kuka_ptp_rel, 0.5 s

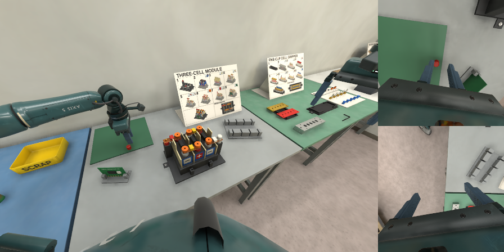R joints 121 63 -101 89 -76 107 -108, 451 -387 297, -1 -1 -100, 71 70 -1, 110. L joints 87 58 -93 97 -92 84 -27, 475 311 82, 0 -1 -100, -91 -41 0, 34. Torso joints 409. Base. Camera 113 9 495, 75 8 -66, 10 -99 0

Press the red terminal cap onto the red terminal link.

L: PTP_REL {A1 -2.47, A2 1.26, A3 -0.87, A4 -1.89, A5 -1.48, A6 -2.66, A7 -3.30}
